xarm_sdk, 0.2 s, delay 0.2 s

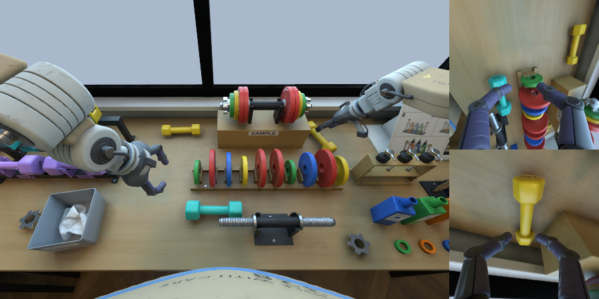R 603 -393 78, 38 14 -91, -35 94 0, 41, tips 0 -29 146, 0 29 147. L 345 160 175, 35 -15 -92, 93 -2 36, 43, tips 0 30 146, 0 -29 147. Base. Head 0 52. Camera 95 -1 597, 61 0 -79, 0 -100 0
right.set_servo_cartesian([603.1, -392.6, 78.3, 179.9, 23.9, -159.5])
right.set_gripper_position(278)
right.move_thumb(0.0, -29.2, 145.7)
right.move_index(0.0, 28.6, 146.6)
left.set_servo_cartesian([344.7, 159.9, 175.2, 158.7, 7.9, 85.8])
left.set_gripper_position(287)
left.move_thumb(0.0, 30.0, 146.3)
left.move_index(0.0, -29.2, 146.6)
base.move(0.0, 0.0, 0.0)
head.move(0.0, 52.0)

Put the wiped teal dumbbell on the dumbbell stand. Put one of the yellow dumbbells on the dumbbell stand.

right.set_servo_cartesian([603.1, -392.9, 78.1, 179.9, 23.9, -159.4])
right.set_gripper_position(283)
right.move_thumb(0.0, -29.8, 146.1)
right.move_index(0.0, 29.0, 146.7)
left.set_servo_cartesian([310.5, 82.7, 125.2, 159.6, 9.9, 85.1])
left.set_gripper_position(285)
left.move_index(0.0, -29.5, 146.8)
